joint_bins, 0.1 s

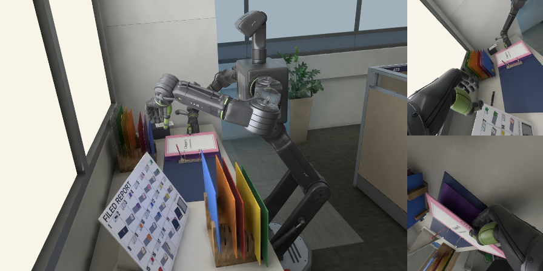R joints 32 73 -74 64 152 -71 45, 349 -394 63, 5 100 1, 10 0 -100, 0, tips 15 41 124, 20 53 125, 5 52 124, -12 51 120, -27 50 109. L joints 96 75 -78 99 130 -69 -46, 441 273 392, 9 -23 -97, -34 91 -25, 29, tips 15 -25 124, 21 -69 125, 4 -69 125, -12 -70 122, -27 -72 109. Torso joints 443. Base. Camera 348 1362 775, -4 -92 -38, -99 7 -7

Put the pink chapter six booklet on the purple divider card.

131 134 125 141 114 143 140 0 128 128 128 128 128 128 128 128 128 128 128 128 128 128 128 128 128 128 128 128 128 128 77 128 128 128 128 128 128 128 128 128 128 128 128 128 128 128 128 128 128 128
